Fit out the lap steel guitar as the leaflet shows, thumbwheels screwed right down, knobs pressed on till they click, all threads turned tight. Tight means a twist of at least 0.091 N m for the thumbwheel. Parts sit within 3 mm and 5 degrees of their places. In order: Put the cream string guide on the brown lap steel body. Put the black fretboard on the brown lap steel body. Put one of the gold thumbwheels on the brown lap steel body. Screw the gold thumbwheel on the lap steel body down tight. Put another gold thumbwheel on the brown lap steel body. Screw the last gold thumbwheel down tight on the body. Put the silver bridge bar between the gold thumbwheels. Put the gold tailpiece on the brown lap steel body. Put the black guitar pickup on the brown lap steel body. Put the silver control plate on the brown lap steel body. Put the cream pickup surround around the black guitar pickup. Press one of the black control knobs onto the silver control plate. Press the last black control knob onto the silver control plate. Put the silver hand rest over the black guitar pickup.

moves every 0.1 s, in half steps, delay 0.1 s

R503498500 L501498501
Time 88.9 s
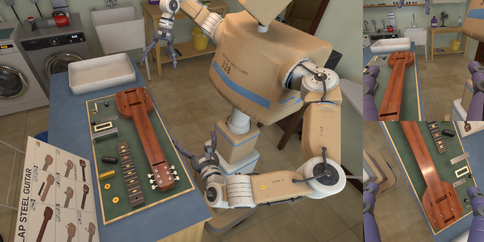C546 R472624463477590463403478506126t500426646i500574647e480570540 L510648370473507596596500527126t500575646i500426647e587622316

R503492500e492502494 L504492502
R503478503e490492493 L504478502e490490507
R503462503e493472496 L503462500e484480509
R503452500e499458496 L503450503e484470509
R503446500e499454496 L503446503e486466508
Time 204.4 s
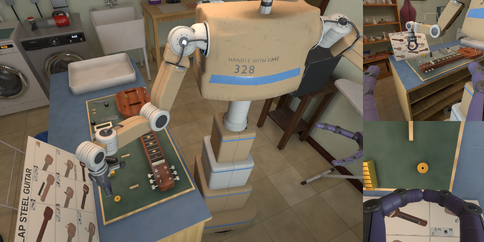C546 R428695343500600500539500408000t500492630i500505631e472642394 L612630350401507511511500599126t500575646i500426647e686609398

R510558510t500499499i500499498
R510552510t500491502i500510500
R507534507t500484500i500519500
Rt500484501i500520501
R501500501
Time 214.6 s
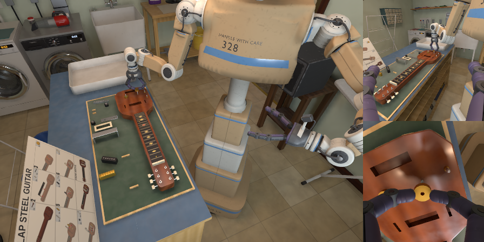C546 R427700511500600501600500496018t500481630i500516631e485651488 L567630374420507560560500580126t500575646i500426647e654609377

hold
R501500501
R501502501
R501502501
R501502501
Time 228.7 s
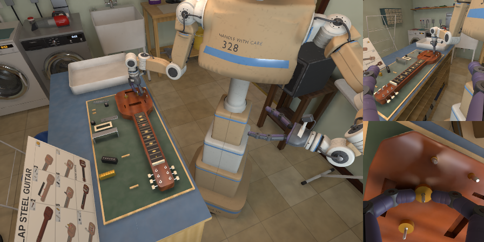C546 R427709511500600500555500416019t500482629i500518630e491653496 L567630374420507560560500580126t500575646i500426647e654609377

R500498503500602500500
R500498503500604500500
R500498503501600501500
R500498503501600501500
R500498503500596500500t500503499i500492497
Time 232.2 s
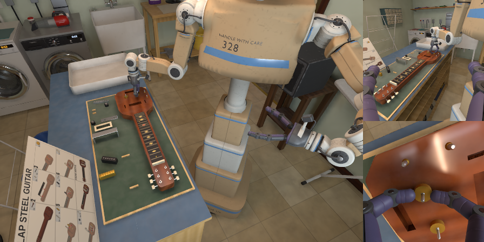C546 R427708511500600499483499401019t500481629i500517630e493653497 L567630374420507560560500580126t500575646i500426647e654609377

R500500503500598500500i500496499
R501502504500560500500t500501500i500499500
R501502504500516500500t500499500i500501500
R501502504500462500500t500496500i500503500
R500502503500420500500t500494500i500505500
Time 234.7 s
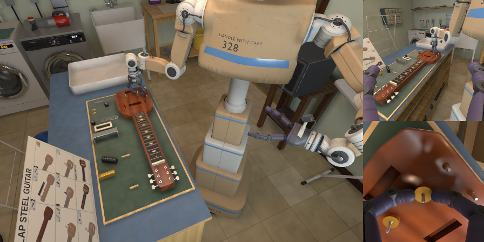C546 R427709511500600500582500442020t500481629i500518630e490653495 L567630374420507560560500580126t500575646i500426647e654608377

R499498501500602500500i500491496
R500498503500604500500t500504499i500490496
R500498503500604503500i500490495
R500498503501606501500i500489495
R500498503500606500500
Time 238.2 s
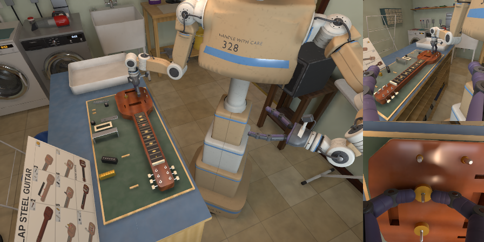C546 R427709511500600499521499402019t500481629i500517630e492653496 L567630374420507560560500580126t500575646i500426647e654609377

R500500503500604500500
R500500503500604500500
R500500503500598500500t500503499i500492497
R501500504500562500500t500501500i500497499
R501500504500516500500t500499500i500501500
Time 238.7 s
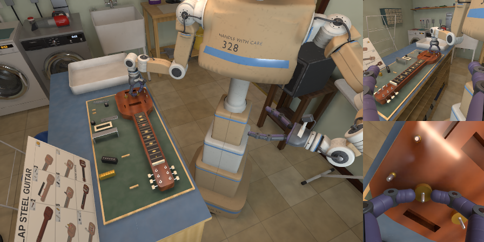C546 R427709511500600500437500423019t500481629i500517631e494653498 L567630374420507560560500580126t500575646i500426647e654609377

R501500504500462500500t500497500i500503500
R500500503500422500500t500494501i500506500
R501500501499404499500t500495500i500508500
R501498501500398500500t500497500
R501496501500398500500t500499500i500503500
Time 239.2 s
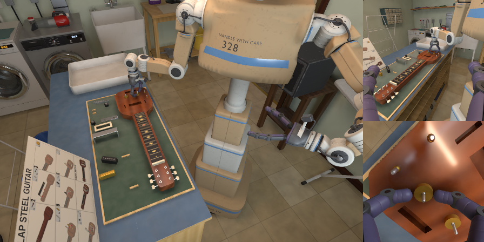C546 R427709511500600500485500401031t500476630i500524630e493653497 L567630374420507560560500580126t500575646i500426647e654609377

R501498501500398500500
R501498501500398500500i500499500
R501498501500400500500
R501498501499400499500
R503498503499400499500t500506500i500494500
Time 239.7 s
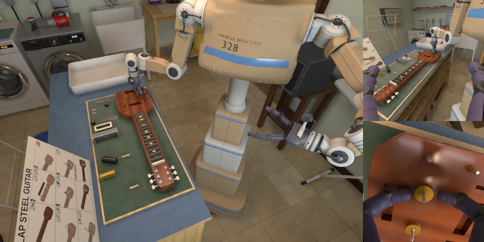C546 R427709511500600500571500430033t500475630i500525630e489653495 L567630374420507560560500580126t500575646i500426647e654609377

R503496503500398500500t500501500i500499500e492498497
R501496501500406500500t500502499i500496498
R501498501500442500500t500502500i500495500
R501498501500478500500
Rt500503501
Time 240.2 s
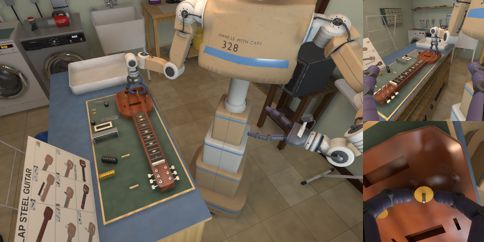C546 R427709511500600500600500496023t500479630i500519630e487652495 L567630374420507560560500580126t500575646i500426647e654609377

Rt500503500i500501500
Rt500503500
Rt500500499i500497499
Rt500501498i500493497
Rt500503497i500490496
R500498503i500492497
Rt500501500i500496499
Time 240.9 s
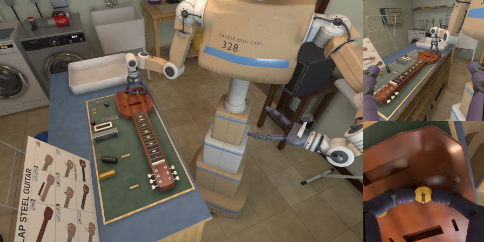C546 R427709511500600500600500496019t500482629i500517630e487652495 L567630374420507560560500580126t500575646i500426647e654609377

hold
hold
R500500503500542500500
R500500503500584500500
R499500501499600501500
R499500501499602501500i500495498
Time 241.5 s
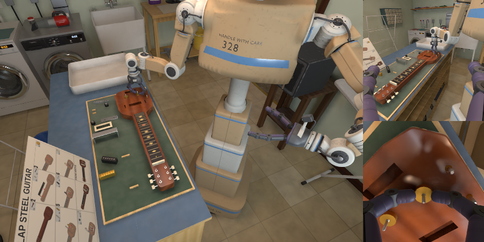C546 R427709511500600500587500451019t500482629i500518630e489653495 L567630374420507560560500580126t500575646i500426647e654609377

R499500501500604500500
R499500501500602500500
R499500501500602500500
R499500501500602500500
R500500503500602500500
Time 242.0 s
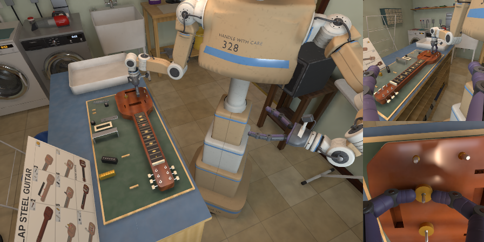C546 R427709511500600500511500401019t500482629i500517630e492653497 L567630374420507560560500580126t500575646i500426647e654608377

R500500503500604500500
R498500504500606500500
R498500504500598500500i500496499
R500500503500562500500t500501500i500499500
R500500503500516500500t500499500i500501500
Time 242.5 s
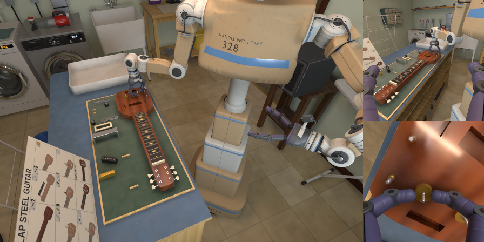C546 R427709511500600500434500424019t500482629i500517630e493653499 L567630374420507560560500580126t500575646i500426647e654609377

R500500503500462500500t500497500i500503500
R500500503500422500500t500494501i500505500
R501498501500404500500t500495500i500507500
R501498501500398500500
R501498501500396500500t500498500i500503500
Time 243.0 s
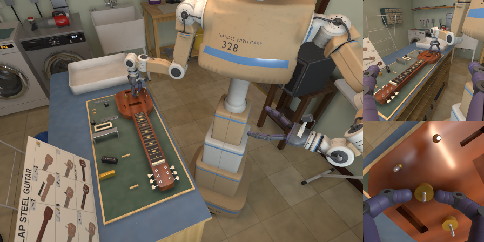C546 R427709511500600500495500400031t500476629i500524630e493653497 L567630374420507560560500580126t500575646i500426647e654609377

R501498501500400500500
R501496501500400500500
R501498501499398499500
R501498501499398499500
R501498501500398500500t500506500i500495500
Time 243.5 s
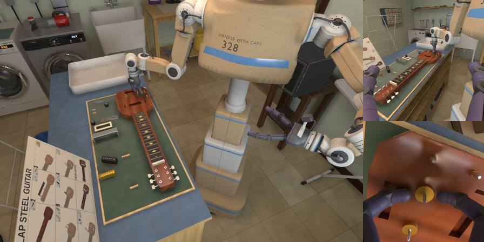C546 R427709511500600500578500437033t500475630i500525630e490653495 L567630374420507560560500580126t500575646i500426647e654609377

R501496501500400500500i500489500
R501498501500406500500
R501498501500440500500t500502500i500501500
R500498503500480500500
R500498503t500502501
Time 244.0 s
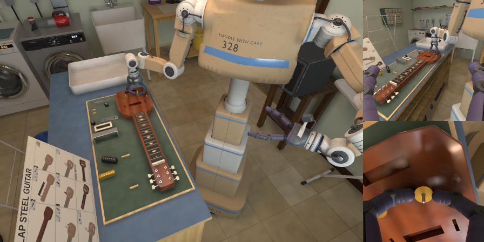C546 R427709511500600500600500497023t500481630i500520630e487652495 L567630374420507560560500580126t500575646i500426647e654609377

Rt500503500i500501500
Rt500504500
Rt500500499i500497499
Rt500501498i500493498
R503498503500506500500t500504497i500491496
R501496501500542500500
R501496501499580501500t500503499i500495498
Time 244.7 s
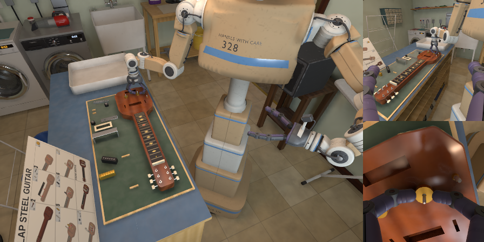C546 R427709511500600500600500491020t500482629i500519630e487652495 L567630374420507560560500580126t500575646i500426647e654609377

R501498501499598501500i500496499
R501498501500602500500i500495498
R501498501500604500500t500504498i500494497
R501498501500600500500i500493497
R500498500500602500500t500505498i500492497
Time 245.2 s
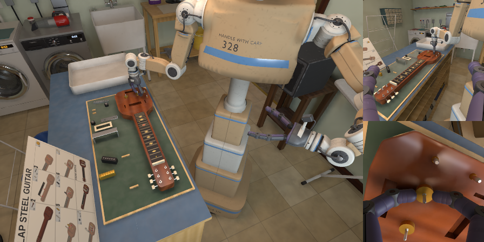C546 R427709511500600499554499416019t500483629i500519630e491653496 L567630374420507560560500580126t500575646i500426647e654608377

R500498500500602500500
R500498500501602501500i500491497
R499498501501600501500
R499498501500602500500t500506497i500492496
R499498501500596500500t500504498i500494497
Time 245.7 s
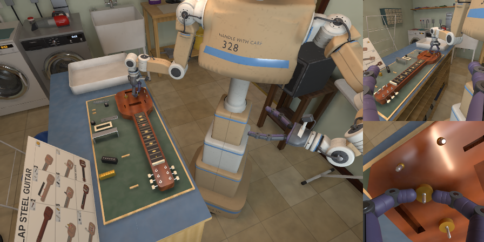C546 R427709511500600500464500407019t500482630i500518630e493653498 L567630374420507560560500580126t500575646i500426647e654608377

R499498501500558500500t500502499i500498499
R499498501500514500500t500499500i500501500
R498498504500462500500t500497500i500504500
R500498503500420500500t500495500i500506500
R501498501500400500500t500494500i500506500
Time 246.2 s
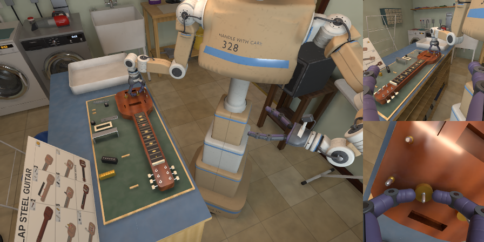C546 R427709511500600500449500414023t500480630i500520630e493653498 L567630374420507560560500580126t500575646i500426647e654608377

R501498501499398499500i500503500
R501498501499398499500
R501498501500398500500
R501498501500396500500
R501498501500400500500
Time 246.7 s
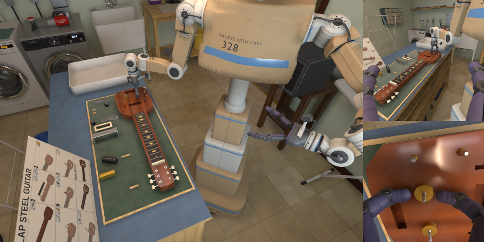C546 R427709511500600500540500409033t500475630i500524630e491653496 L567630374420507560560500580126t500575646i500426647e654609377

R501498501499398499500
R503496503499398499500t500506500i500494500
R501496504500398500500i500490500e492498497
R501498501500406500500t500505500i500495500
R501498501500440500500i500501500
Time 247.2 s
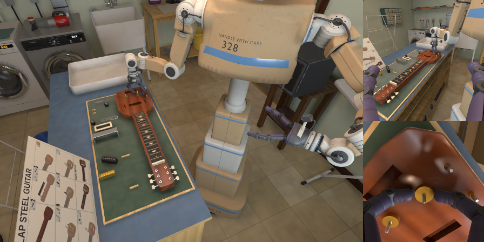C546 R427709511500600500598500478023t500480630i500519631e488652495 L566630374420507560560500580126t500575646i500426647e654609377

Rt500497500i500499500
R500498503500496500500t500499499i500495498
Rt500502498i500491497
Rt500505497i500489495
Rt500502499i500493497
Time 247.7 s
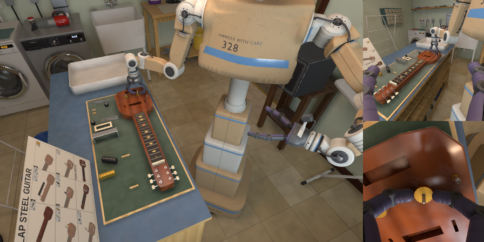C546 R427709511500600501600500497021t500480629i500518630e487652495 L567630374420507560560500580126t500575646i500426647e654609377

R499498501499508501500i500494498
R499498501499544501500
R499498501500580500500t500501500
R499498501500600500500
R499500501500604500500
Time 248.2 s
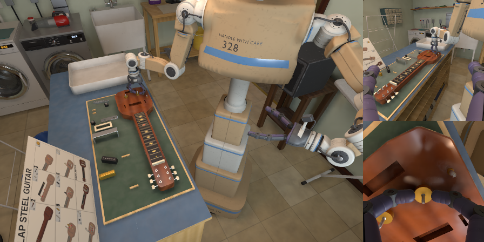C546 R427709511500600500592500460020t500481629i500518631e489653495 L567630374420507560560500580126t500575646i500426647e654609377

R499500501500606500500
R499498501500602500500
R497498503501604501500
R497500503501604501500
R498500504500608500500
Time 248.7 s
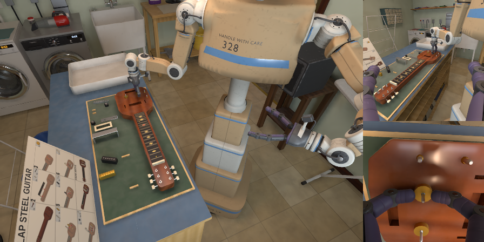C546 R427709511500600500521500402019t500481629i500517630e492653497 L567630374420507560560500580126t500575646i500426647e654609377

R498500504499604501500
R498500504500606500500
R501500504500596500500i500496499
R501500504500562500500i500499500
R501500504500518500500t500499500i500501500
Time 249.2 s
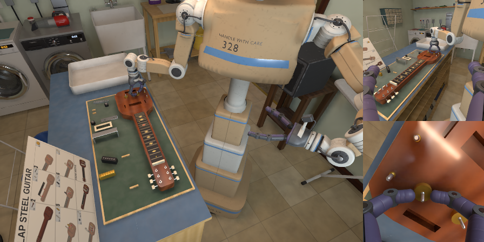C546 R427709511500600500437500422019t500481629i500516630e493653499 L567630374420507560560500580126t500575646i500426647e654609378

R501500504500464500500t500497500i500504500
R501500504500422500500t500494500i500506500
R501500501500404500500i500507501
R503498500500400500500t500497501i500507501
R501498501500398500500i500503501
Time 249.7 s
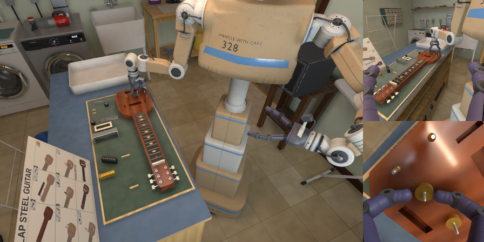C546 R427709511500600500484500401031t500476629i500523630e493653497 L567630374420507560560500580126t500575646i500426647e654609377

R501498501500398500500
R501496501500398500500i500499500
R501498501499400499500
R501498501499398499500
R501498501500396500500t500506500i500494500
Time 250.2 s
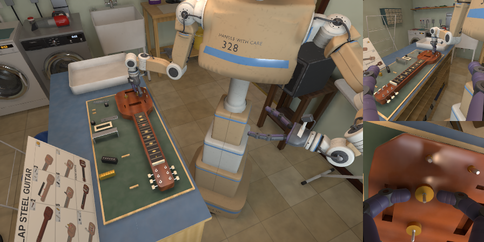C546 R427709511500600500571500430033t500475630i500525631e490653495 L567630374420507560560500580126t500575646i500426647e654609377

R501496501500398500500t500501500i500498500
R501498501500406500500t500502499i500495498
R501498501499442499500t500503500i500495500
Rt500503500
R501496501500496500500t500503501i500496501
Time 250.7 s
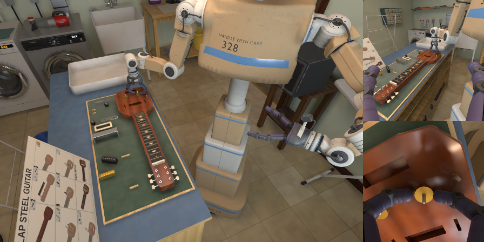C546 R427709511501600500600499496023t500479630i500519630e487652495 L567630374420507560560500580126t500575646i500426647e654609377

Rt500503500i500501500
Rt500503500
R500498503499508501500t500499499i500498499
R500498503499544501500t500500499i500494498
R501498501500580500500t500501499i500492497
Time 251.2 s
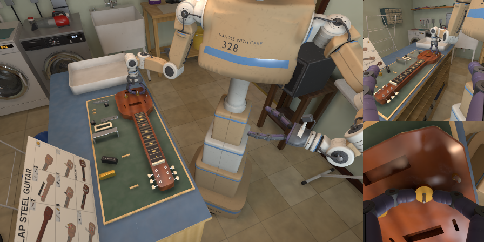C546 R427709511500600500600500491021t500481630i500519631e487652495 L566630374420507560560500580126t500575646i500426647e654609377

R501498501500598500500t500502499
R500498500500604500500
R499498501500602500500t500503499
R499498501501602501500
R500498503501602501500i500493497
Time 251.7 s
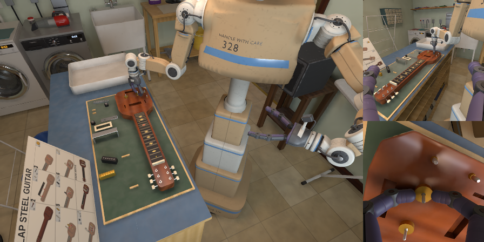C546 R427709511500600499554499416019t500482629i500518631e491653496 L567630374420507560560500580126t500575646i500426647e654609377

R500498503500602500500t500502499
R500498503500604500500
R500498503500602500500
R500498503500602500500
R500498503500596500500t500502499i500495498
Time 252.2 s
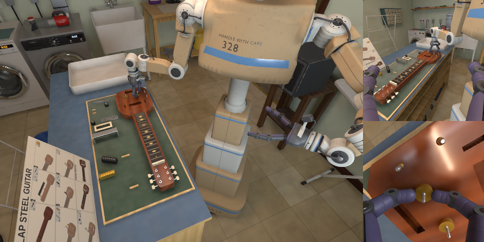C546 R427709511500600500463500407019t500482629i500518631e493653498 L567630374420507560560500580126t500575646i500426647e654609377

R500498503500558500500t500501500i500498500
R500498503500514500500t500499500i500501500
R500498503500462500500t500497500i500504500
R500500503500420500500t500494500i500506500
R501500501499402501500i500507500
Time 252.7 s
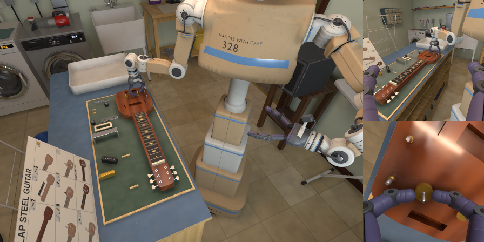C546 R427709511500600500449500414023t500480629i500520631e493653498 L567630374420507560560500580126t500575646i500426647e654609377

R501498501499396501500i500504500
R501496501500398500500
R501496501500396500500
R501498501500398500500t500499501
R501498501500398500500
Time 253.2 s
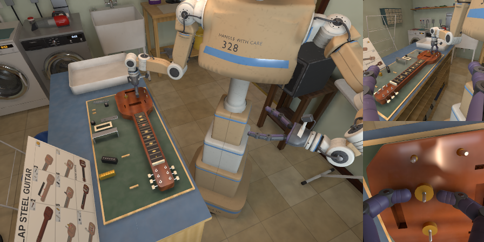C546 R427709511500600500541500409033t500475629i500525631e491653496 L567630374420507560560500580126t500575646i500426647e654609377

R501498501500400500500
R501498501499400499500t500506500i500494500
R501498501499400499500
R501498501500406500500t500502499i500496498e492498500
R501496501500442500500t500502500i500495500
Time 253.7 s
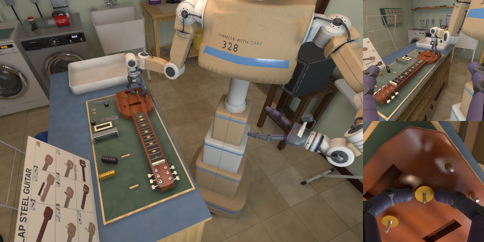C546 R427709511500600499598500479024t500480630i500520631e487652495 L567630374420507560560500580126t500575646i500426647e654609377

R503496503500478500500i500499500
Rt500503500i500501500
R500498503t500504500
R500498503500508500500t500500499i500497499
R501498501500542500500t500501498i500493498
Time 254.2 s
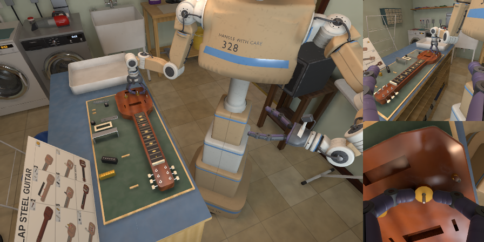C546 R427709511500600500600500496021t500482630i500520630e487652495 L567630374420507560560500580126t500575646i500426647e654609377

R503498500500578500500
R501498501500598500500t500502499
R500498500500598500500
R500498500501600501500
R499498501501598501500
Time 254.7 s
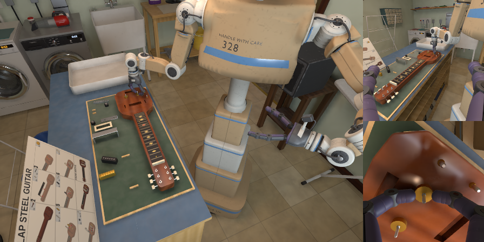C546 R427709511500600500570499428020t500482629i500518630e491653496 L567630374420507560560500580126t500575646i500426647e654609377

R499500501500598500500
R499500501500600500500
R500500503500600500500
R500500503500594500500t500501500i500496498
R499500501500558500500i500499500
